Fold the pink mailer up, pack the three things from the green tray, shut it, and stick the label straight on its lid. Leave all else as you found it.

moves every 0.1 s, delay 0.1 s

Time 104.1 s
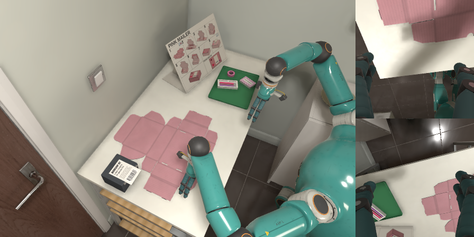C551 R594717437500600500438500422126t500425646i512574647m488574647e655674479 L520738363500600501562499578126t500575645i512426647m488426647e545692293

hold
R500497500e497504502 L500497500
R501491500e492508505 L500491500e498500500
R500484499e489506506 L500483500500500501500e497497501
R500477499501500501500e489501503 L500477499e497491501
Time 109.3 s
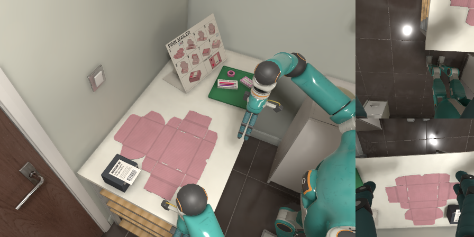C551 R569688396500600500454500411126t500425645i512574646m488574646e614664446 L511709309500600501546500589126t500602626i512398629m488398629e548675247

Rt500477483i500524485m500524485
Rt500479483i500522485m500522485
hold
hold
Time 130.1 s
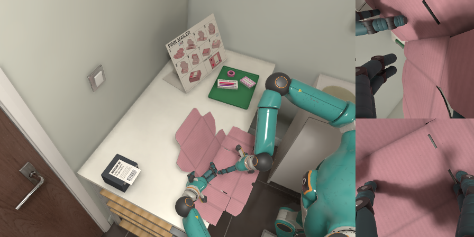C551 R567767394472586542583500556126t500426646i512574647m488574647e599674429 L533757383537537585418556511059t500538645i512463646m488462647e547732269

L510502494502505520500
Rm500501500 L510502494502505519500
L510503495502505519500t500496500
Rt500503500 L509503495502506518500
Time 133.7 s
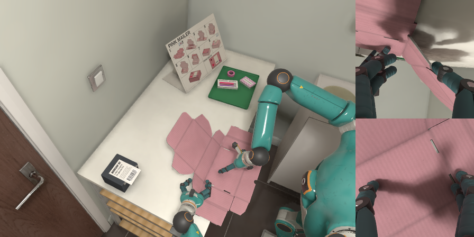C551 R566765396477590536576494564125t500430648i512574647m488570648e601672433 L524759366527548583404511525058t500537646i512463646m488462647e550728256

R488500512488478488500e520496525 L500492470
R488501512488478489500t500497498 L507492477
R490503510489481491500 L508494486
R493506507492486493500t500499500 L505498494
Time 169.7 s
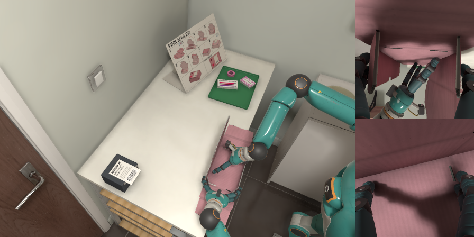C551 R556767401458585532557498582126t500424645i512574647m488575646e620679433 L551764368532554578407501538126t500579642i512424645m488424643e568732257

Rm500483506 Lt500485507i500522506m500510505
Rt500510504 Lt500488505i500518505m500506503
L500504504t500490505i500514505m500503502
Rm500482506 L501505504499500499500t500492504i500512504m500502501
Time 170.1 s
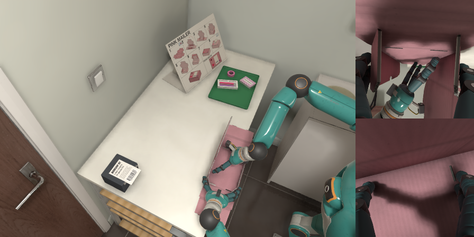C551 R556767401457585532558498582126t500424644i512574647m488575646e621679433 L551764368532553578407501538126t500579643i512425645m488425645e568732257

Rt500510504 L501506504498500499500t500493503i500510503m500501500
L502506503i500513504m500503501
Rt500510504m500481505 L502507502497501499500t500487505i500518506m500510504
L503508502497501499500t500481507i500525507m500517506
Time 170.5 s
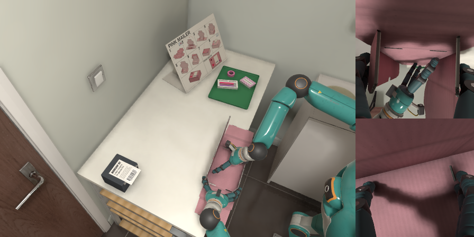C551 R556767401458585532558498582126t500424645i512574647m488575646e620679432 L551765368532554578407501537126t500580643i512424645m488423644e568732257

L503509502497501500500t500476508i500529507m500521507
Rt500511504 L503510501t500481507i500524506m500516505
L503511501497500499500t500485506i500518505m500510504
Rm500481506 Lt500488505i500514504m500506502
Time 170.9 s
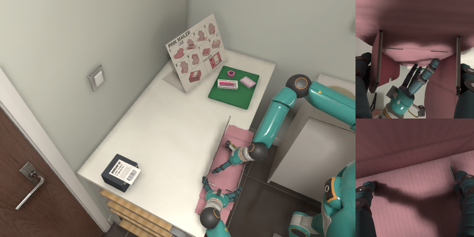C551 R556767401458585532558498582126t500424645i512574647m488575646e620679433 L551765368532556577407501538126t500580643i512426646m488425645e567731257

Rt500512505 L502512501t500490504i500512504m500502501
Rm500480506 Lt500491504i500510503m500501500
Lt500492503i500508503m500500501
Lt500493503i500507503m500499500
Rt500512504 L503511501498501499500t500492504i500509504m500501501
Lt500489504i500513504m500507502
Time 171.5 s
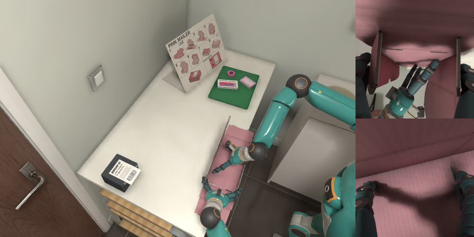C551 R556767401457585532558498582126t500424646i512574647m488575646e620679433 L551765368532556576407501537126t500581642i512424645m488422644e567731257

Lt500484506i500519505m500513504
Rt500511504m500479506 Lt500477508i500525506m500518506
Rt500500498i500508495m500489502 L502510501t500482507i500520505m500512504
R503513498t500489491i500517489m500501496 L501509501t500486506i500515505m500508503
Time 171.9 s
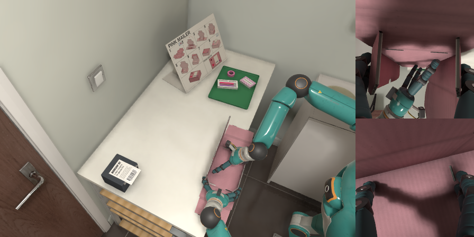C551 R556767401457585532558498582126t500424646i512574647m488575646e620679433 L551765368532557576407501538126t500581642i512426646m488425645e567731257

R503509499t500478483i500522486m500510493 L501508501499500500500t500488505i500512504m500504502
R502503498t500476481m500516490 L500506501t500490505i500510504m500501501
R501493500t500483486m500518490 L499504500500500500500t500492504i500510504m500500501
R502484501t500495496m500519488e502486499 Lt500493503i500510503
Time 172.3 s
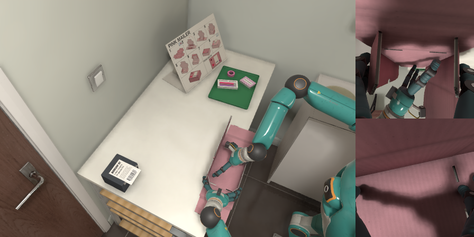C551 R557768400460586533558496582126t500404629i512595634m488583640e620679432 L551765368532557576408501538126t500580643i512424645m488422644e567731257

R508479501499501500500t500500502m500511494 L500504499t500494503i500509503m500501501
R515476501498500500500t500501502 Li500508503m500501500
R522476510493500500500m500504498
R527479524486500499500t500501501 Lt500495502i500507502m500500499
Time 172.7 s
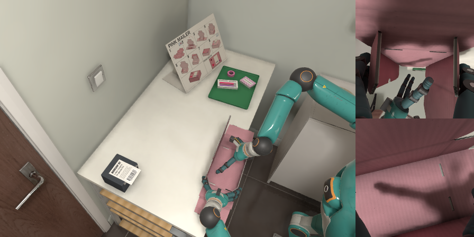C551 R560759401460586532558497581126t500401629i512596632m488596633e623672435 L551765368532556576407501538126t500580643i512424645m488421644e567731257

R530482536481501499500 Li500508503m500501500
R531483541478501500500 Lt500493502i500510503m500503501
R529486539478502499500e569496537 Lt500491503i500513504m500507503
R525490535478504498500 Lt500489504i500516505m500510504e501503500
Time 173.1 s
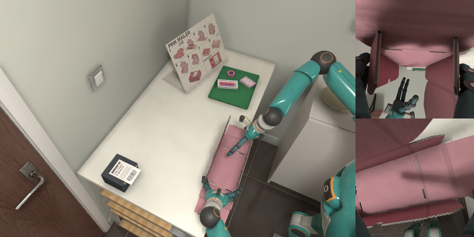C551 R574749416461592506559520578126t500402630i512597632m488597632e647668454 L551765368531556576407501538126t500580643i512423645m488421643e567731257

R518494529479508496500 Lt500487506i500518506m500512505
R513503522479513494500 Lt500490505i500514505m500507503
R507502518480516493500 Lt500491504i500511504m500503501
R508508516480516492500 Lt500493503i500509503m500499499
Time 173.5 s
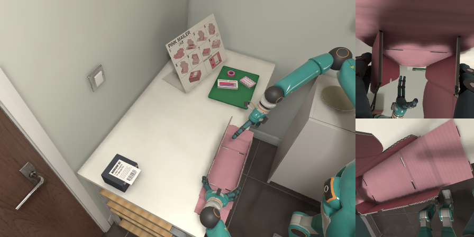C551 R581747426464592485568537563126t500402630i512597632m488597632e667669463 L551765368532556576407501538126t500579643i512426646m488426646e567731257

R508507516480516492500 Lt500494503i500508503m500498499
R508507516479516492500 Li500507502m500498499
R508507516480517492500e507508503 Lt500494502m500498499
R508507515480517492500 Li500507503m500499500
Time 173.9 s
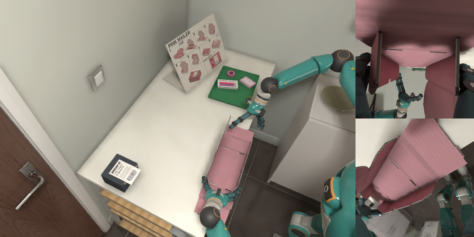C551 R584750433470589465585542532126t500402630i512597632m488597632e672674465 L551765368531556577407501538126t500580643i512424645m488423644e567731257

R507507514480516492500 Lt500493503i500509504m500502501
R504510512480515492500 Lt500491504i500512505m500506503
R498512508480515490500 Lt500490505i500515505m500509504
R492516502480514489500 Lt500490504i500514504
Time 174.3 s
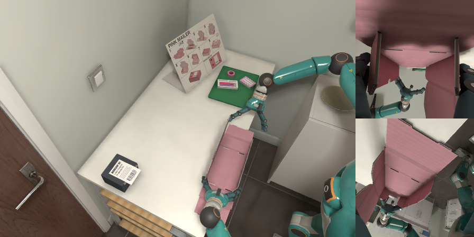C551 R587753439469578446594533495126t500402630i512597632m488597632e674678466 L551765368531556576407501538126t500580643i512424645m488422644e567731257

R487518498480514488500 Lt500491504i500512504m500505502
R486519497479513488500 Lt500492503i500510503m500502501
R487517497481512489500 Lt500493503i500509503m500500499
R489514498486510491500 Lt500494503i500508503m500499500
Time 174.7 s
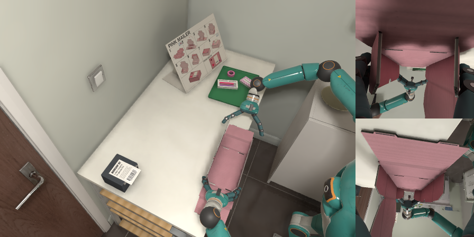C551 R582760438470565430595510470126t500402630i512597632m488597632e667688465 L551765368532556576407501538126t500580643i512424645m488423645e567731257

R493509498491506495500 Li500508503m500499500
R497504499496503498500 Lt500493503i500511503m500503501
Li500510503
Li500509503m500503501
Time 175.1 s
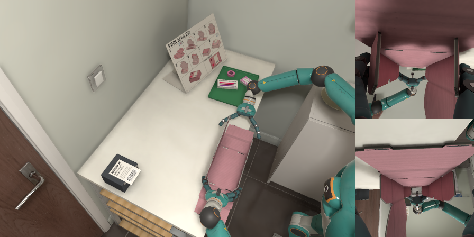C551 R579763437469559425592500461126t500402630i512597632m488597632e662695464 L551765368531556576407501538126t500580643i512424645m488422644e567731257

Lm500500501
R499501498t500509507i500491506m500491506 Lt500495503i500507503m500499500
R498501493t500513510i500488508m500487508 Lm500499500
R495502488i500488508m500488508 Lt500494502i500508503m500502500
R493503484500501500500t500512508i500490506m500490506 Lt500492503i500510504m500505502
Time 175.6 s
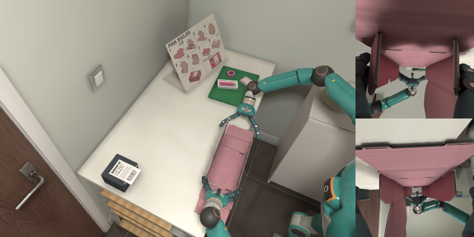C551 R579763436469559425592500461126t500406633i512593635m488594634e662694464 L551765368531556576407501538126t500580643i512424645m488421644e567731257

R493502483t500512507i500487508m500488507 Lt500493503m500504502
R495501487t500511506i500488506m500489506 Lt500492503i500512504m500506502
R497501493t500509504i500488505m500489505 Lt500489504i500515504m500508503
Rt500501500i500488502m500504498 Lt500490504i500514504
